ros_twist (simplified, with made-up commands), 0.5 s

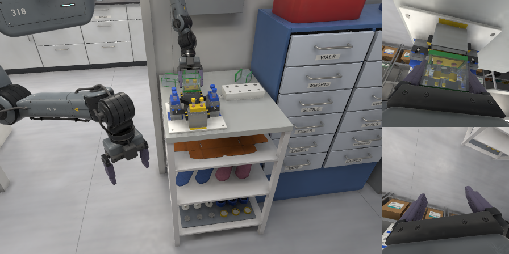R 463 14 132, 0 0 -100, 0 100 0, 94. L 135 498 123, 55 -32 -77, 50 87 0, 83. Base. Camera 1000 -174 679, -64 49 -59, 62 79 -1

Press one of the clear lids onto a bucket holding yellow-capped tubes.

right_twist: {linear: {x: 0.000, y: 0.000, z: 0.000}, angular: {x: 0.00, y: 0.00, z: 0.00}}
right_gripper: {position: 0.094}
left_twist: {linear: {x: -0.001, y: -0.002, z: -0.028}, angular: {x: 0.02, y: 0.00, z: 0.00}}
left_gripper: {position: 0.073}
cmd_vel: {linear: {x: 0.000, y: 0.000}, angular: {z: 0.000}}
